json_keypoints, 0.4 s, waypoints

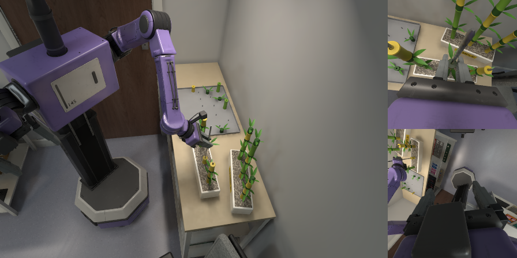R 401 -292 526, 14 26 -96, -17 -94 -28, 94. L 603 193 222, 49 50 -71, 72 -70 0, 22. Base. Camera 856 -340 1014, -33 54 -77, 81 59 6
{"right": {"points": [384.6, -323.5, 640.7, 411.1, -238.3, 542.3, 391.7, -345.9, 510.0]}, "left": {"points": [543.4, 132.2, 307.4, 617.6, 178.0, 222.3, 587.5, 207.3, 222.2]}, "base": [0.0, 0.0, 0.000]}

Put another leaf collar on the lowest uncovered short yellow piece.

{"right": {"points": [384.6, -323.3, 640.7, 411.1, -238.2, 542.2, 391.7, -345.8, 509.9]}, "left": {"points": [543.0, 132.5, 218.4, 615.0, 180.4, 133.3, 589.2, 205.5, 133.2]}, "base": [0.2, 0.0, 0.000]}
